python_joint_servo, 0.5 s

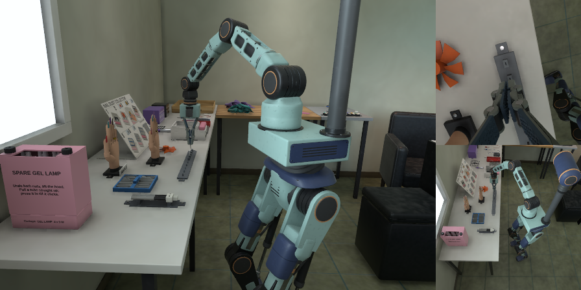R joints 82 57 14 78 -16 47 -133, 204 -567 856, 0 0 -100, -94 34 0, 0. Torso joints 407. Base. Camera 544 894 1255, -30 -91 -27, -95 31 1
arm.servo_j([1.423, 0.991, 0.240, 1.366, -0.276, 0.814, -2.324])
arm.gripper.move(0.000)
torso.move(0.407)
base.move(0.000, 0.000, 0.000)

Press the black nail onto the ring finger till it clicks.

arm.servo_j([1.355, 0.842, 0.271, 1.343, -0.243, 0.988, -2.262])
